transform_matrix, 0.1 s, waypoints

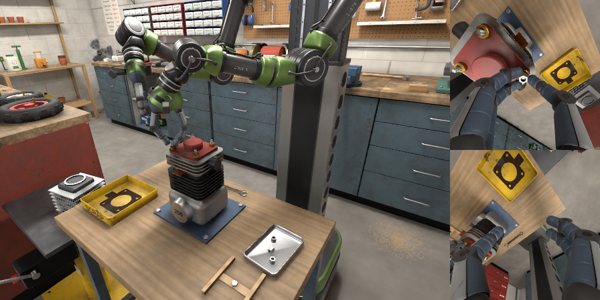R 535 -335 310, 0 0 -100, -59 -81 0, 70, tips 0 -45 145, 12 43 147, -12 43 146. L 588 -145 259, 0 0 -100, 69 -72 0, 7, tips 0 13 145, 12 -12 147, -12 -12 147. Base. Camera 1027 395 549, -70 -56 -44, -61 79 -4
right matrix: 0.806 -0.592 0.002 0.535 -0.592 -0.806 0.001 -0.335 0.001 -0.002 -1.000 0.310; gripper: 0.070; thumb: 0.000 -0.045 0.145; index: 0.012 0.043 0.147; middle: -0.012 0.043 0.146
left matrix: 0.720 0.694 0.001 0.588 0.694 -0.720 0.001 -0.145 0.002 0.000 -1.000 0.259; gripper: 0.007; thumb: 0.000 0.013 0.145; index: 0.012 -0.012 0.147; middle: -0.012 -0.012 0.147
base: 0.000 0.000 0.000

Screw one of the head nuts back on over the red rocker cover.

right matrix: 0.811 -0.585 0.003 0.535 -0.585 -0.811 0.000 -0.335 0.002 -0.001 -1.000 0.310; gripper: 0.071
left matrix: 0.708 0.706 0.004 0.588 0.706 -0.708 0.004 -0.145 0.005 0.000 -1.000 0.258; gripper: 0.000; thumb: 0.000 0.009 0.145; index: 0.012 -0.007 0.147; middle: -0.012 -0.008 0.147
